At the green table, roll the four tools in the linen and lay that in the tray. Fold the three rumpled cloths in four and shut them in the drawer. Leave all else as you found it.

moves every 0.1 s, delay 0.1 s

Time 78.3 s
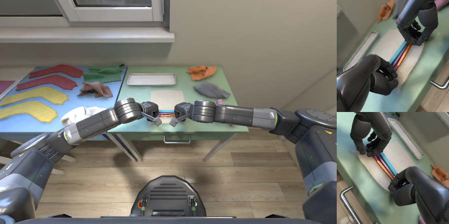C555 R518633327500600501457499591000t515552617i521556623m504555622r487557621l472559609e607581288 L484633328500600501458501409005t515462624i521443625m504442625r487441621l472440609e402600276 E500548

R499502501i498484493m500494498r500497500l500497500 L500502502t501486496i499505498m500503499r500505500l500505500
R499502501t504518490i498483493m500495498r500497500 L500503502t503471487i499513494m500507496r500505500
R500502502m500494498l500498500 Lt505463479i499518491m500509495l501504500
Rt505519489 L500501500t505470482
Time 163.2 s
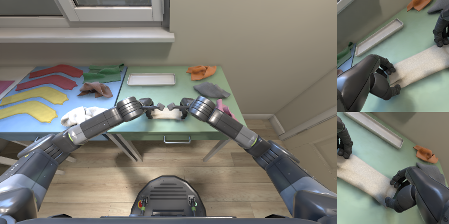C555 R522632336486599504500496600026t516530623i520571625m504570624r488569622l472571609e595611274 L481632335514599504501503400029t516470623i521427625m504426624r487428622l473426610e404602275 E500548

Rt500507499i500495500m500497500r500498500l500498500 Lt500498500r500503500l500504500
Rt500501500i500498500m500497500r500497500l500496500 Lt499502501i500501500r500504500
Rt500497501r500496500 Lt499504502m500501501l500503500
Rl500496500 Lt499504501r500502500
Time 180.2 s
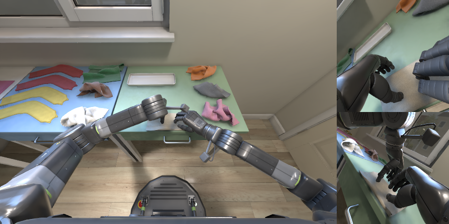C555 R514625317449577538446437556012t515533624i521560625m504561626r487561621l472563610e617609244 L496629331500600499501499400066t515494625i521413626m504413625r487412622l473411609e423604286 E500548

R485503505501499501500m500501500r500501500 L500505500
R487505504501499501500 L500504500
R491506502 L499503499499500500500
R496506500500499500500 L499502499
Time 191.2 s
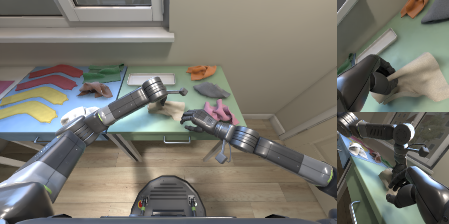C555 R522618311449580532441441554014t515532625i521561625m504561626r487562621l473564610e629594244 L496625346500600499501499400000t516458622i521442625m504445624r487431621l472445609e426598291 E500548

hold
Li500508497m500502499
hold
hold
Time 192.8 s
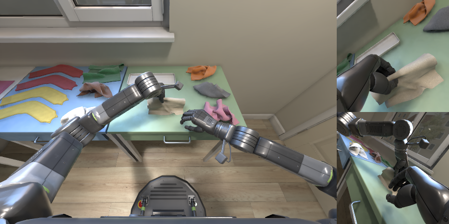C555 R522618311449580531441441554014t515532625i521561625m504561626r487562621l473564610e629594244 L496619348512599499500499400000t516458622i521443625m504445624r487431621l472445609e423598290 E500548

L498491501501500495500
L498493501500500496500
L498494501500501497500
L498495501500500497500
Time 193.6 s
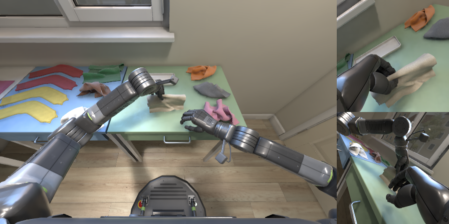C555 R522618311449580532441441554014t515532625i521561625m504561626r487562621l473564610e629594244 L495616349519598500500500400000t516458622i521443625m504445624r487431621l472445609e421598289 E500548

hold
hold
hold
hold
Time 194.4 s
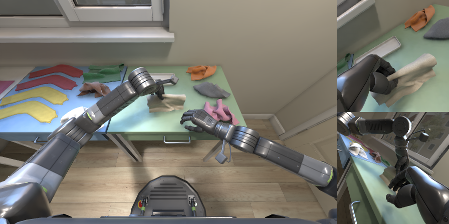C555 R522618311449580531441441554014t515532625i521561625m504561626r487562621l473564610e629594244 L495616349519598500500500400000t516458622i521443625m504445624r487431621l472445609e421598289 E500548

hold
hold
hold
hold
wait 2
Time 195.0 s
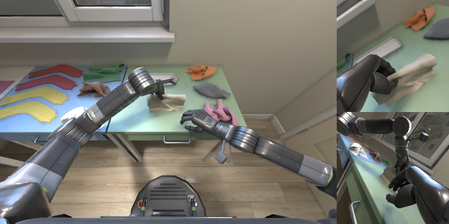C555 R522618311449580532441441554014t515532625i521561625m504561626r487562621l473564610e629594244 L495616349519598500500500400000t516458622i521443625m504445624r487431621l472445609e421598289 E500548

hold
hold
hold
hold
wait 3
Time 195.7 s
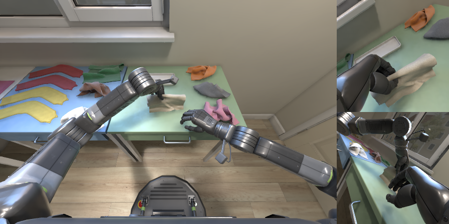C555 R522618311449580532441441554014t515532625i521561625m504561626r487562621l473564610e629594244 L495616349519598500500500400000t516458622i521443625m504445624r487431621l472445609e421598289 E500548

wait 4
R499497499500499499500 L498495502501501500500
R500495499 L497490505
R500492499 L495485510501501500500
R500491499 L495483513501501500500
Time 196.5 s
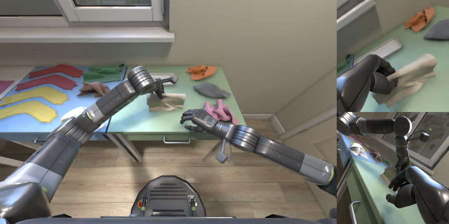C555 R522617311449580531440441554014t515532625i521561625m504561626r487562621l473564610e630592245 L495614350519598501499501400000t516458622i521443625m504445624r487432621l472445609e421597290 E500548

R500489500 L492483516502501499500
R500490500500499500500 L490487517
R500490500 L488491518501502500500
R499490499 L487494519502502500500
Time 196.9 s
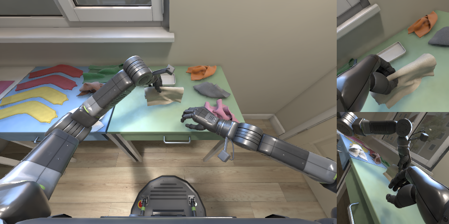C555 R523614311449580531439441553014t515532625i521561625m504561626r487562621l473564610e630590246 L492608357519598502498502400000t516458622i521443625m504445624r487432621l472445609e420593292 E500548

R500489499 L486496519502502500500
R500489499500499500500 L485498519502501500500e494492501
R500490500 L486498519502501500500
R500490500 L486499519
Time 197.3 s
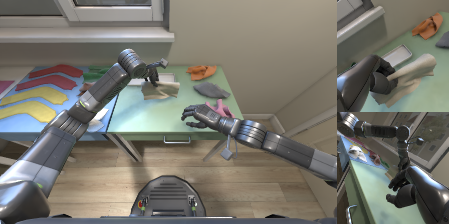C555 R523610312449580530439441553014t515532625i521561625m504561626r487562621l473564610e631587248 L486607365519598503495504400000t516458622i521443625m504445624r487432621l472445609e418590293 E500548

R500490500 L486499519501502500500
R500489500500499500500 L486498519502502500500
R500490500 L486497519502502499500
R500490499 L486498519502501499500
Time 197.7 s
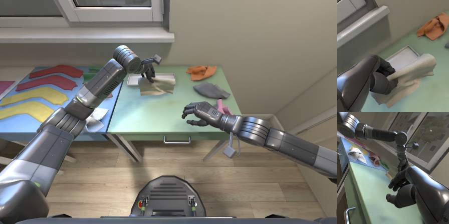C555 R523606312449581529438441553014t515532625i521561625m504561626r487562621l473564610e632585249 L481607373519598505493506400000t516458622i521443625m504445624r487432621l472445609e418589293 E500548

R499490499 L486498519502501500500
R499490500501499499500 L487499519502502500500
R500491500 L488498517
R500492500 L490498514501501500500
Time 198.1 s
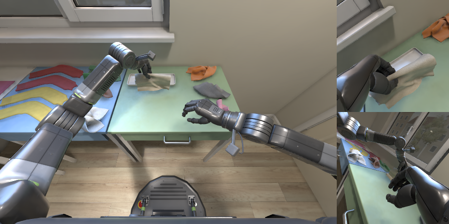C555 R523603312449581530437441552014t515532625i521561625m504561626r487562621l473564610e633583250 L476607382520598506491508401000t516458622i521443625m504445624r487432621l472445609e418587295 E500548

R500494499 L492498510501501500500
R500495499 L494499507
hold
L499498501
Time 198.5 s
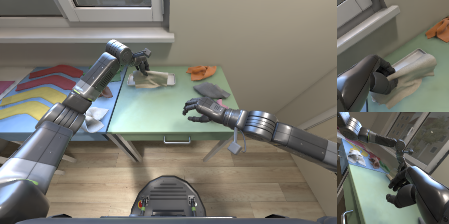C555 R523601312449581529437442551014t515532625i521561625m504561626r487562621l473564610e633582250 L473607386520598506490509401000t516458622i521443625m504445624r487432621l472445609e419585295 E500548

hold
hold
hold
hold
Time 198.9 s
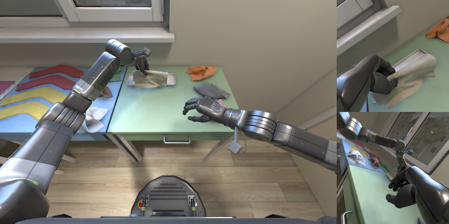C555 R523601312449581529437442551014t515532625i521561625m504561626r487562621l473564610e633582250 L473607386520598507490509401000t516458622i521443625m504445624r487432621l472445609e419585295 E500548

hold
hold
hold
L499499498
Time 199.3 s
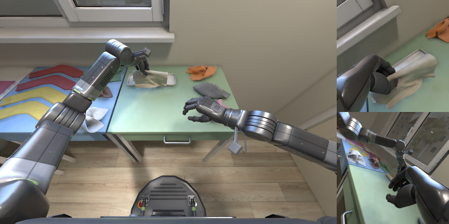C555 R523601312449581529437442551014t515532625i521561625m504561626r487562621l473564610e633582250 L473607386520598507490509401000t516458622i521443625m504445624r487432621l472445609e419585295 E500548

L497499497 B501498500
L496499497 B502497500
L495498496 B504495500
L494499495 B504494500
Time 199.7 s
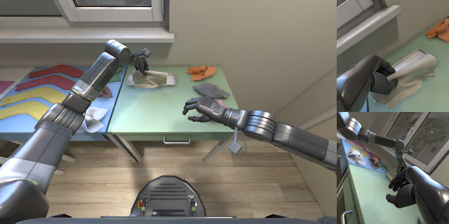C555 R523601312449581529437442551014t515532625i521561625m504561626r487562621l473564610e633582251 L472607385520598507490509401000t516458622i521443625m504445624r487432621l472445609e418586295 E500548

L492499494 B505493500
L491499493 B506492500
L490498492 B507491500
L488499492 B508490500
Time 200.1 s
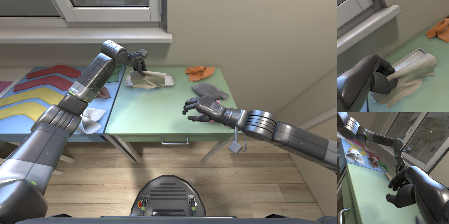C555 R523601312449581530437442551014t515532625i521561625m504561626r487562621l473564610e633582251 L469607383520598507490509401000t516458622i521443625m504445624r487432621l472445609e415587293 E500548

L488499492 B508489500
L487498491 B509488501
L487499490 B509487501
L486498489 B510487500
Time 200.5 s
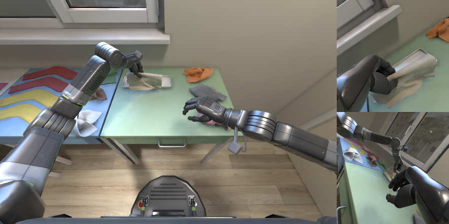C555 R523601312449581529437442551014t515532625i521561625m504561626r487562621l473564610e634582251 L464607380520598507490509401000t516458622i521443625m504445624r487432621l472445609e410588290 E500548

L485499489 B510487500
L485499489 B510486500
L484499489 B510486500
L485498489e484498490 B510485500
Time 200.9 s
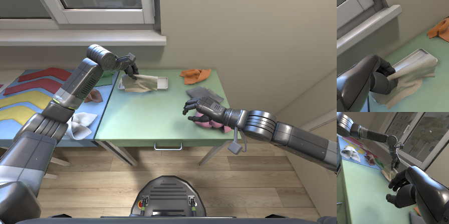C555 R524601312449581529437442551014t515532625i521561625m504561626r487562621l473564610e634582251 L458607376520598507490509401000t516458622i521443625m504445624r487432621l472445609e405588286 E500548

L486498489 B510486500
L485500489 B510486501
L485499489 B510487500
L484499489 B510486500
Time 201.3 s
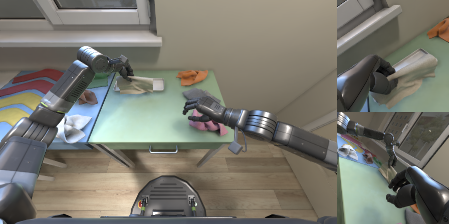C555 R523600312449581529437442551014t515532625i521561625m504561626r487562621l473564610e634582251 L452607372520598507490509401000t516458622i521443625m504445624r487432621l472445609e399588281 E500548

L487498490 B510487500
L487499490 B509488501
L488499491 B508489501
L488499491 B507489500
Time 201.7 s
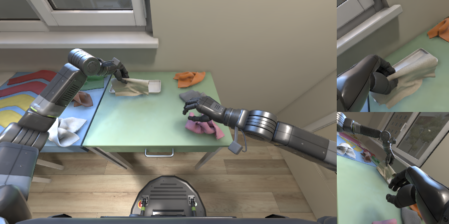C555 R523601312449581529437442552014t515532625i521561625m504561626r487562621l473564610e633582251 L446607368520598507490509401000t516458622i521443625m504445624r487432621l472445609e394588277 E500548

L490498492 B507490500
L491499493 B507492500
L492499494 B506493500
L493499495 B504494500
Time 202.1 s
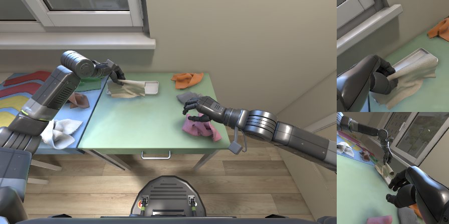C555 R523601312449581529437442551014t515532625i521561625m504561626r487562621l473564610e633582251 L443607365520598507490509401000t516458622i521443625m504445624r487432621l472445609e391587274 E500548

L495498496 B503495500
L497498496 B502497500
L497499497 B502498500
hold
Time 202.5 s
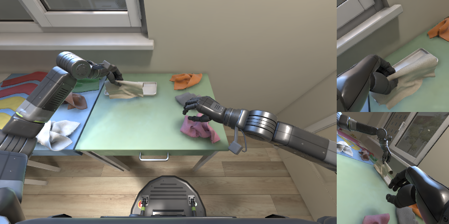C555 R523600312449581529437442551014t515532625i521561625m504561626r487562621l473564610e633582251 L441607364520598507490509401000t516458622i521443625m504445624r487432621l472445609e389587272 E500548

hold
hold
hold
hold
hold
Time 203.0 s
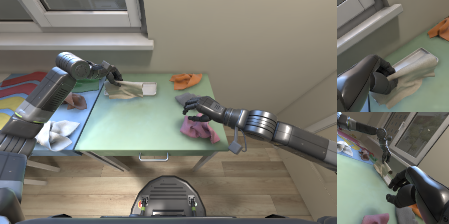C555 R523600312449581529437442551014t515532625i521561625m504561626r487562621l473564610e633582251 L441607364520598507490509401000t516458622i521443625m504445624r487432621l472445609e390587272 E500548

hold
hold
L500499499
hold
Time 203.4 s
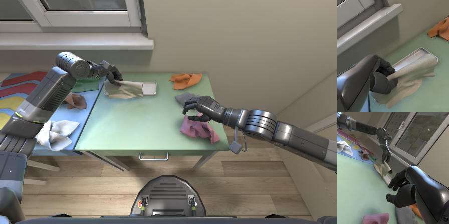C555 R524601312449581529437442552014t515532625i521561625m504561626r487562621l473564610e633582250 L441607364520598507490509401000t516458622i521443625m504445624r487432621l472445609e390587272 E500548

hold
hold
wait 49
L500499500
L500499504502500500500
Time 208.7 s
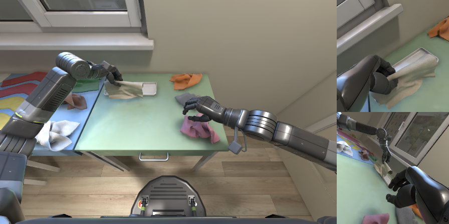C555 R523601312449581529437442551014t515532625i521561625m504561626r487562621l473564610e633582251 L441607364520598507490509401000t516458622i521443625m504445624r487432621l472445609e390587272 E500548

L500499509503500500500
L499500515505500499500
L499501520506500499500
L499502522507500499500
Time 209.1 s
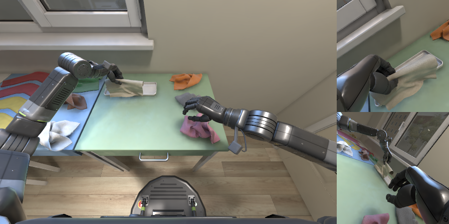C555 R523601312449581529437442551014t515532625i521561625m504561626r487562621l473564610e633582251 L440608370521597512490515402000t516458622i521443625m504445624r487432621l472445609e392588274 E500548

L499501522507500500500
L500500521507500499500
L500500522507500499500
L499501522507500499500
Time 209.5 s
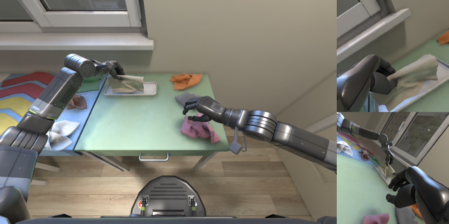C555 R523601312449581529437442551014t515532625i521561625m504561626r487562621l473564610e633582250 L440608379522595521490524403000t516458622i521443625m504445624r487432621l472445609e395590277 E500548

L499501522507500500500
L499501522507500500500
L500501522507500499500
L500501522507500499500
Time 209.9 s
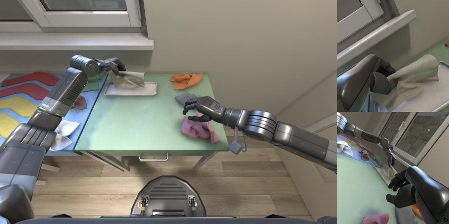C555 R523600312449581529437442551014t515532625i521561625m504561626r487562621l473564610e633582250 L440609389522593530490533406000t516458622i521443625m504445624r487432621l472445609e400591280 E500548

L500501522507499499500
L500501521507499499500
L499502521507500499500
L499504521507500500500
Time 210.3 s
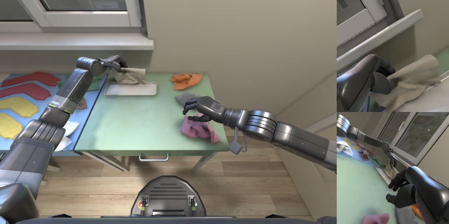C555 R523601312449581529437442551014t515532625i521561625m504561626r487562621l473564610e633582250 L440611399523589538490541409000t516458622i521443625m504445624r487432621l472445609e405591284 E500548

L500506520507500500500
L500510514
L500512508
L500511503501500500500
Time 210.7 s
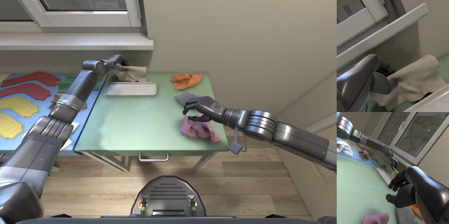C555 R523601312449581529437442552014t515532625i521561625m504561626r487562621l473564610e633582250 L440615405523587543490546412000t516458622i521443625m504445624r487432621l472445609e410592287 E500548

L500508501
L499505499
L500501499
hold
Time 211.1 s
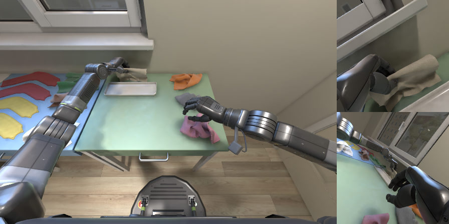C555 R523600312449581529437442551014t515532625i521561625m504561626r487562621l473564610e633582250 L440617406524587544490547412000t516458622i521443625m504445624r487432621l472445609e410593287 E500548

hold
hold
hold
L500498499
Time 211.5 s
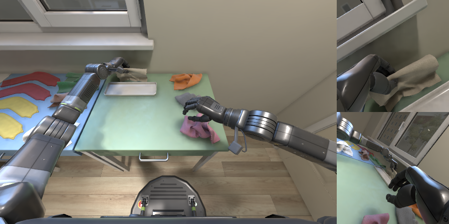C555 R523601312449581529437442552014t515532625i521561625m504561626r487562621l473564610e633582250 L440617406524587544490547412000t516458622i521443625m504445624r487432621l472445609e410593287 E500548

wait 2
L500499496
L500499493
L500500489
L500500487500499499500
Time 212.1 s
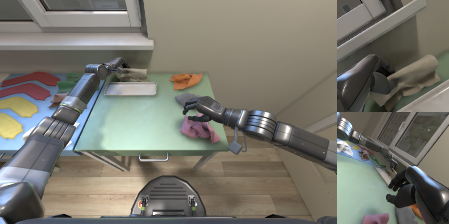C555 R523601312449581529437442551014t515532625i521561625m504561626r487562621l473564610e633582250 L440617404523587544490547412000t516458622i521443625m504445624r487432621l472445609e409594285 E500548

L500501485
L499501485
L499501486499500500500
L500501486
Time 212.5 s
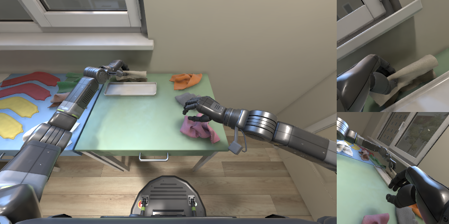C555 R523600312449581529437442551014t515532625i521561625m504561626r487562621l473564610e633582250 L440618399524587544491547412000t516458622i521443625m504445624r487432621l472445609e406597281 E500548

L500501486499501500500e490501491
L500501486499500500500
L500501486498500500500
L500501486
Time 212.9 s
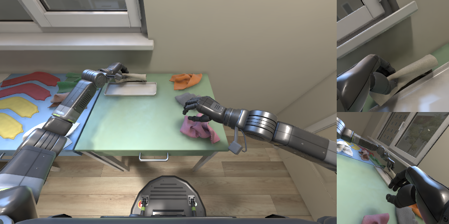C555 R523601312449581529437442551014t515532625i521561625m504561626r487562621l473564610e633582250 L440619393524587543491546411000t516458622i521443625m504445624r487432621l472445609e402598277 E500548

L500501486498500500500
L500502486498500500500
L500502487498500500500
L500503487498500501500
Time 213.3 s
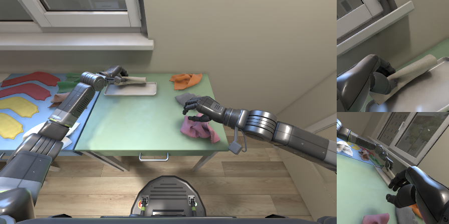C555 R523601312449581529437442551014t515532625i521561625m504561626r487562621l473564610e633582250 L440620388523588540491543410000t516458622i521443625m504445624r487432621l472445609e400599273 E500548

L501504487497500501500
L500504487497500501500
L500504489497500501500
L500503490498500501500
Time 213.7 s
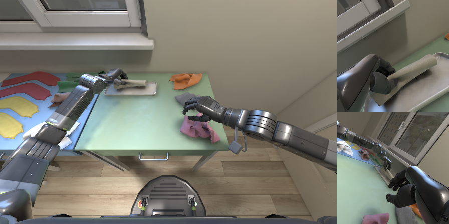C555 R523601312449581529437442551014t515532625i521561625m504561626r487562621l473564610e633582250 L440622383522590537491540409000t516458622i521443625m504445624r487432621l472445609e398600271 E500548

L500502492
L500501494499500500500
hold
hold
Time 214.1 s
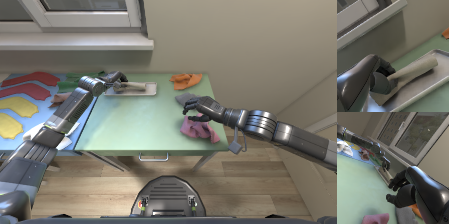C555 R523601312449581529437442551014t515532625i521561625m504561626r487562621l473564610e633582251 L440624381521591535491538408000t516458622i521443625m504445624r487432621l472445609e397600270 E500548

L500499499
hold
hold
hold
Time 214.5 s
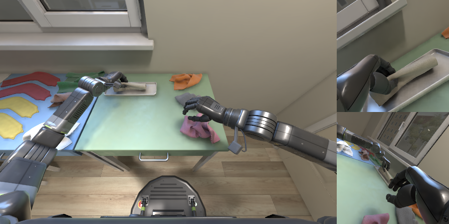C555 R523601312449581529437442551014t515532625i521561625m504561626r487562621l473564610e633582251 L440624381522591535491538408000t516458622i521443625m504445624r487432621l472445609e397600270 E500548

hold
hold
L500499499
L500500498499499501500
L500502497498498502500
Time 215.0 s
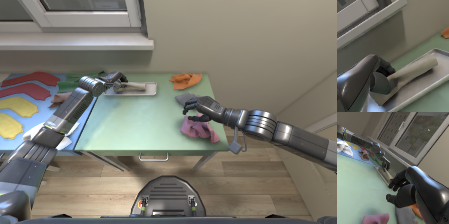C555 R523601312449581529437442551014t515532625i521561625m504561626r487562621l473564610e633582251 L440624380521591535491537408000t516458622i521443625m504445624r487432621l472445609e397600270 E500548

L501503496498498503500
L500504496498498503500
L500503496498499503500
L501503497498498503500
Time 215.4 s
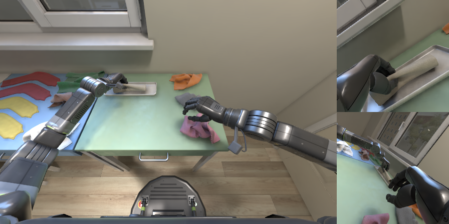C555 R523601312449581529437442551014t515532625i521561625m504561626r487562621l473564610e633582251 L440626379517593532492534406000t516458622i521443625m504445624r487432621l472445609e398601270 E500548

L501503497498498504500
L501504497497498504500
L501503498498498504500
L501502498498498503500
